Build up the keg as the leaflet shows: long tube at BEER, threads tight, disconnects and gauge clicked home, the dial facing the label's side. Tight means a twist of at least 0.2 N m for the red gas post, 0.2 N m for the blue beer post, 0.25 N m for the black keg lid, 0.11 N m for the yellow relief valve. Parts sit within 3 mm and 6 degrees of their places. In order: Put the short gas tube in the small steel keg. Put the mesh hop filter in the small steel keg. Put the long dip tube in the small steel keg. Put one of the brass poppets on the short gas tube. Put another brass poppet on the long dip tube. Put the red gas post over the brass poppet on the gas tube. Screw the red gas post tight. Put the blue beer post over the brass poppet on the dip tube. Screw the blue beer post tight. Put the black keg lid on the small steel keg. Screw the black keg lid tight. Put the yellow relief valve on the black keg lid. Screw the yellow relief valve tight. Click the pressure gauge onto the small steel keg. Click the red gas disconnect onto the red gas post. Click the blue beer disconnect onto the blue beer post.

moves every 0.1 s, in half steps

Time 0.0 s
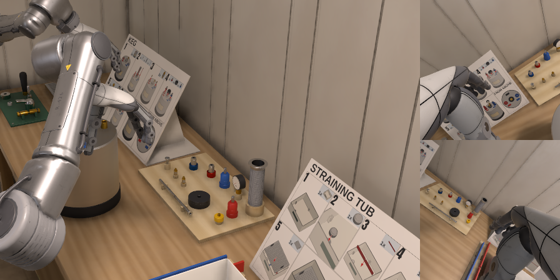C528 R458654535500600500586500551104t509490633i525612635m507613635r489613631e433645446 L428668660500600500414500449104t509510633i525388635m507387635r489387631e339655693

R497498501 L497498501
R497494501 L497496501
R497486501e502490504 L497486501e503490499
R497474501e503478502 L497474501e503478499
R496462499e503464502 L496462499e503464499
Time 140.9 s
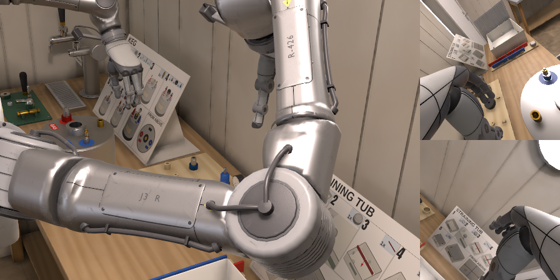C528 R534609483500600500577500563104t509490633i525612635m507613635r489613631e523600391 L451674630500600500437500578052t513483634i526415636m507415635r489457571e359600623

hold
hold
hold
L497498498
hold
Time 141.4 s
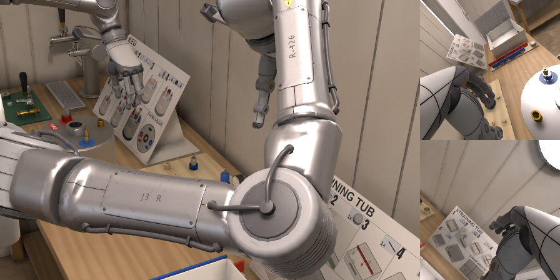C528 R534609483500600500577500563104t509490633i525612635m507613635r489613631e523600391 L451674630500600500437500577052t513483634i526415636m507415635r489457571e359600623

hold
L503494502500496500500
L511490505500492500500
L521498509500488500500
L528512512500484500500
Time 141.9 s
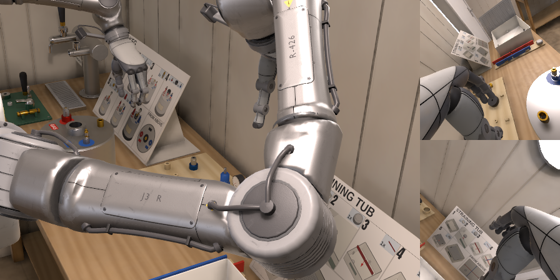C528 R534609483500600500577500563104t509490633i525612635m507613635r489613631e523600391 L454674632500600500432500573052t513483634i526415636m507415635r489457571e360600623

L540532520500476500500
L550544526501468498500
L561558531501462498500e551530503
L567566533501458498500e562528501
L569572534501456498500
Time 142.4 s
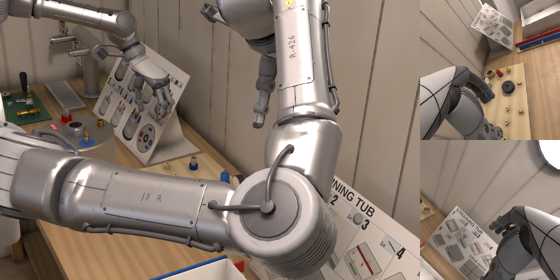C528 R535609483500600500577500563104t509490633i525612635m507613635r489613631e523600391 L470688639499600499412500548052t513483634i526415636m507415635r489457571e372607624

L569572534504454498500
L567574533504454498500
L567576533504454498500
L564578533504454498500e586542483
L564578531504456498500e589538475
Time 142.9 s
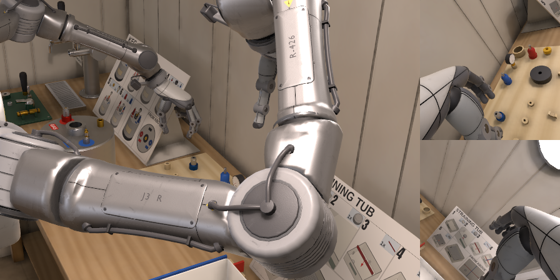C528 R535609483500600500577500563104t509490633i525612635m507613635r489613631e523600391 L487708648499600499400499509052t513483634i526415636m507415635r489457571e390616621

L556570528504460498500e584540472
L545564523504464498500e575542471
L530550516504472498500e558534474
L518538509504480498500e543526478
L508528506503488499500e529522481
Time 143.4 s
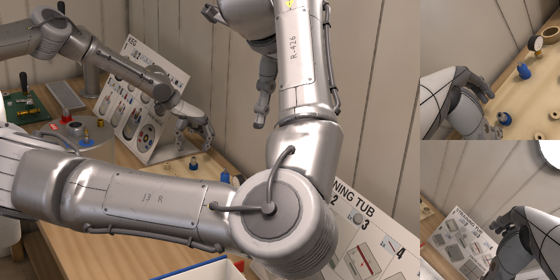C528 R535609483500600500577500563104t509490633i525612635m507613635r489613631e523600391 L496722653500600499401499485052t513483634i526415636m507415635r489457571e405625615

L502520501501494498500e521520487
L498510499e513514492
L497504498e508512496
Le505508496
hold
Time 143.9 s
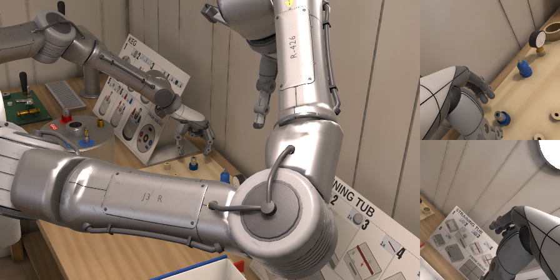C528 R535609483500600500577500563104t509490633i525612635m507613635r489613631e523600391 L497725653500600500402500482052t513483634i526415636m507415635r489457571e408626614

hold
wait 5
L498526496500498500500t500497500i500503500m500503500
L498554496t501494500i500506500m500506500
L498556496t501491500i500510500m500509500
L496536499t502489500i500511500m500510500
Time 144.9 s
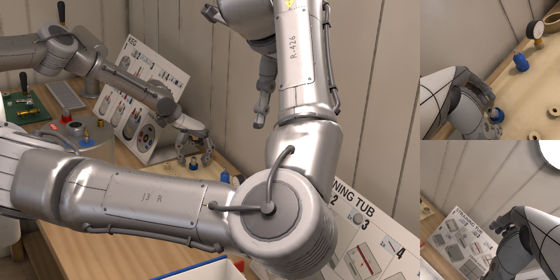C528 R535609483500600500577500563104t509490633i525612635m507613635r489613631e523600391 L497732653500600499402500482044t514480634i526419636m507419635r489457571e409635611

L497518498t502490500i500511500m500511500
L495508497t501491500i500511500m500511500
Lt501492500i500506500m500505500
Lt500501500i500502500m500505500
Lt500497499i499504499m500502499
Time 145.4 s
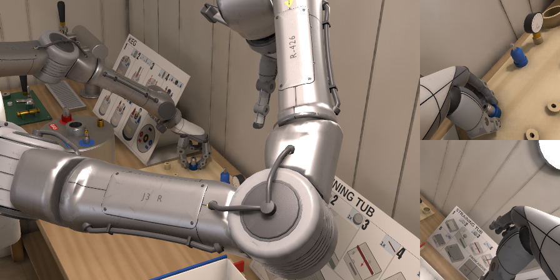C528 R535609483500600500577500563104t509490633i525612635m507613635r489613631e523600391 L497736653500600500402500482021t515469635i526432636m507432636r489457571e410638610

Lt501487496i499509497m499507497r500500498
Lt502476492i498512496m499510495r500500497
Lt502475491i498512495m499510495r500500497
Lt502475491i498513495m500511495r500500497
Lt502476492m500511496r500500497
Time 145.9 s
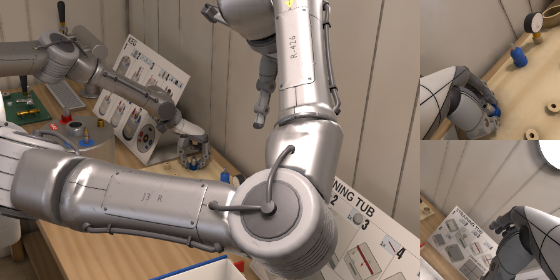C528 R535609483500600500577500563104t509490633i525612635m507613635r489613631e523600391 L497736653500600500402500482017t516467633i526434635m506434634r489457567e410638610

Lt502477492r500500497
Lt502476492r500499497e497516498
Lt502476492i497513496r500499497e489524498
Lt502476492r500499497e487530498
Lt502476492e485530497
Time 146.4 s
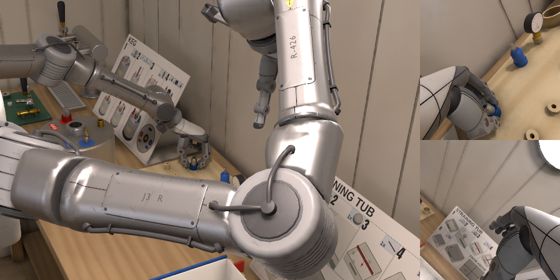C528 R535609483500600500577500563104t509490633i525612635m507613635r489613631e523600391 L497736653500600500402500482017t516467634i526434636m507434635r489455563e407641610

L497492498t502476491r500499498
L497484498t502476492
L497474498500496500500t502476492r500499499
L493466496500490500500t502476492r500499499
L489448491500480500500t502476492e469462525
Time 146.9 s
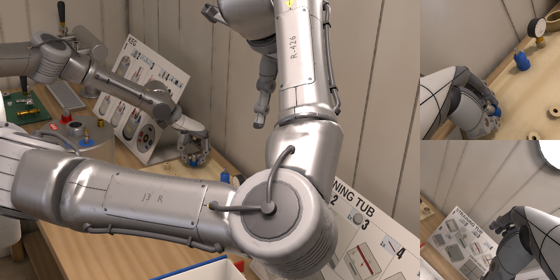C528 R535609483500600500577500563104t509490633i525612635m507613635r489613631e523600391 L497732653500600500402500478017t516467634i526434636m507434635r489454560e404638613

L482436483500472500500t502476492i497514495e447464529
L476426474500468500500t502476491
L472424469499464497500t502476491
L468424464498462499500t502476491
L467426463498462499500t502476492
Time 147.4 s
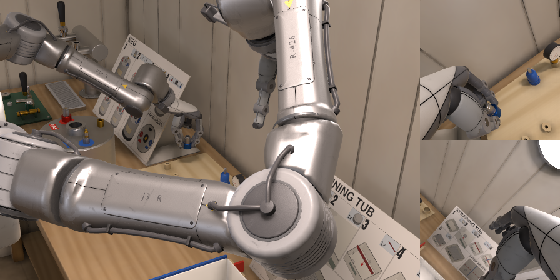C528 R535609483500600500577500563104t509490633i525612635m507613635r489613631e523600391 L492714647500600500413500451017t516467634i526434636m507434635r489454560e387630620

L463428461500462500500t502477492
L460430459500462500500t502477492e472470510
L460432456499462502500t502476492e478466507
L460432456499464502500t502476492e484466506
L458434455498464503500t502476492e492468504
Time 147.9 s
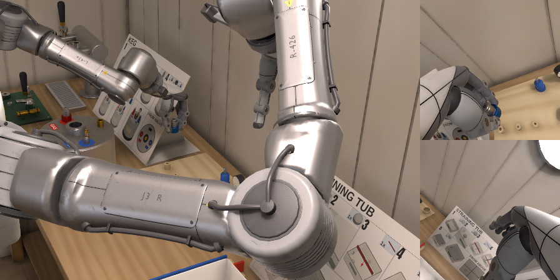C528 R535609483500600500577500563104t509490633i525612635m507613635r489613631e523600391 L483697638501600501432501427017t516467634i526434636m507434635r489454560e378622623

L457436457498462503500t502476491e493468503
L458436455498462503500t502476491e502470501
L456436454499462502500t502477492e502472501
L455438453498462503500t502477492e506468499
L455440453498462503500t502477492e511470498
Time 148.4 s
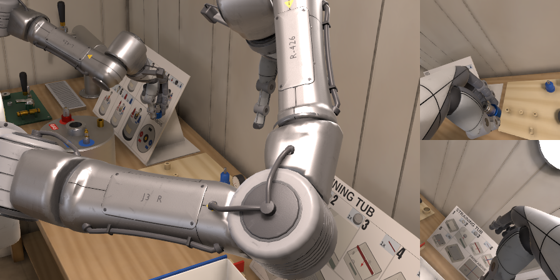C528 R535609483500600500577500563104t509490633i525612635m507613635r489613631e523600391 L472681626502600501460501408017t516467634i526434636m507434635r489454560e375614624

L460446456498466503500t502476492e514462497
L462458460499472504500t502476492e517468497
L467474466499476504500t502476492e517480497
L473488472498480503500t502476491
L481500482498488503500t502476491
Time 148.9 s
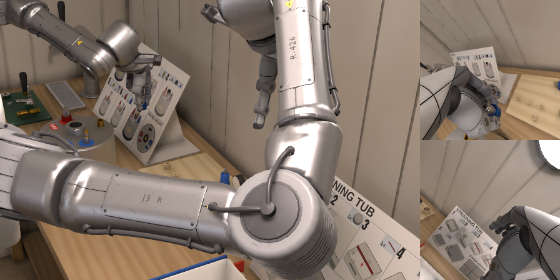C528 R535609483500600500577500563104t509490633i525612635m507613635r489613631e523600392 L463670615502600501488501401017t516467634i526434636m507434635r489454560e376607623

Lt502476491
Lt502477492
Lt502477492
Lt501477492
Lt501477492
Lt501477492
L498500499t501477492
Lt501477492
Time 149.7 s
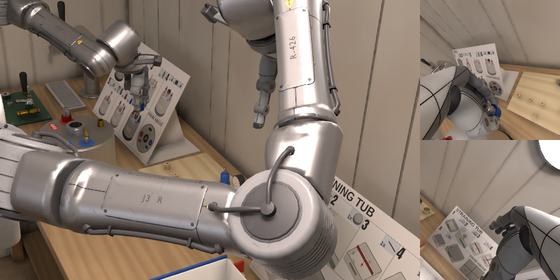C528 R535609483500600500577500563104t509490633i525612635m507613635r489613631e523600392 L462670615500600500490500401017t516467634i526434636m507434635r489454560e377607623

Lt501477492
Lt501477492
L497498501500498500500t501477492
Lt501477492 B499497504
Lt501477492 B494489516
Lt501477492 B487476534
Lt501477492 B482465551
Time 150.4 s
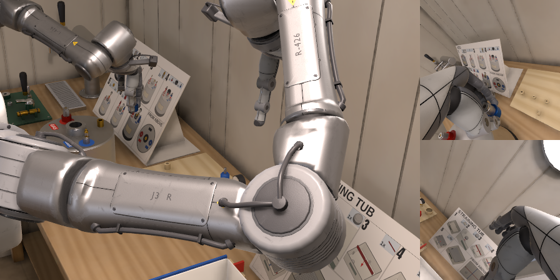C528 R535609487500600499574501567104t509490633i525612635m507613635r489613631e528600393 L456671614500600499495499400017t516467634i526434636m507434635r489454560e371607618

Lt501477492 B480458560
Lt501477492 B479457561
Lt501477492 B480460556
Lt501477492 B484470544
Lt501477492 B491483527
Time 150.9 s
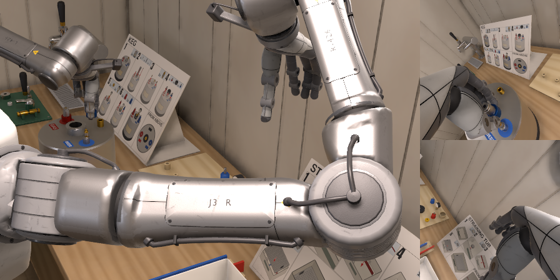C528 R535609492500600500560500580104t509490633i525612635m507613635r489613631e546600402 L432670602500600500515500401017t516467634i526434636m507434635r489454560e348608590

Lt501477492
Lt501477492
Lt501477492
Lt501477492
Lt501477492
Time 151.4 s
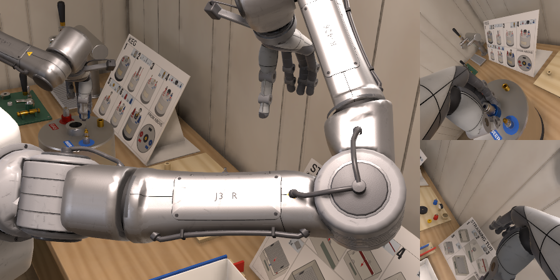C528 R534609495500600500558500581104t509490633i525612635m507613635r489613631e548600403 L430671603500600500517500401017t516467634i526434636m507434635r489454560e346608588

Lt501477492
Lt501477492
Lt501477492
Lt501477492
Lt501477492
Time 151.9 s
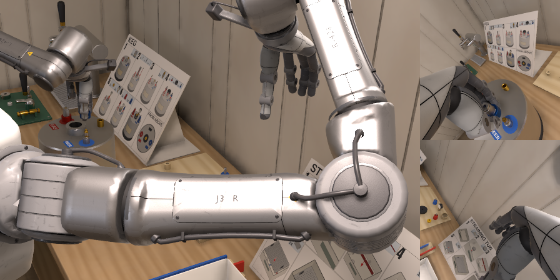C528 R534609494500600500558500581104t509490633i525612635m507613635r489613631e548600403 L430670602500600500517500401017t516467634i526434636m507434635r489454560e346608588

L497500498t501477492
L498508496t501477492
L498520496t501477492
L499526497t501477492
L499524497t501477492
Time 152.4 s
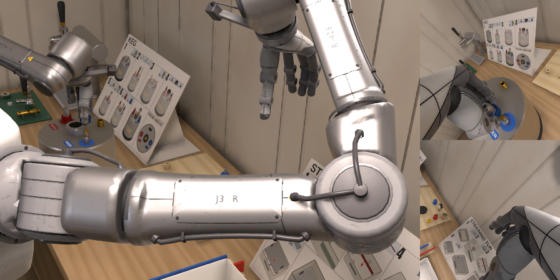C528 R534609494500600500558500581104t509490633i525612635m507613635r489613631e547600403 L430674602500600500517500401017t516467634i526434636m507434635r489454560e346610588

L497516498t501477492
L497510498t501477492
Lt501477492
Lt501477492
L498498499t501477492
Lt501477492
L498498499500502500500t501477492
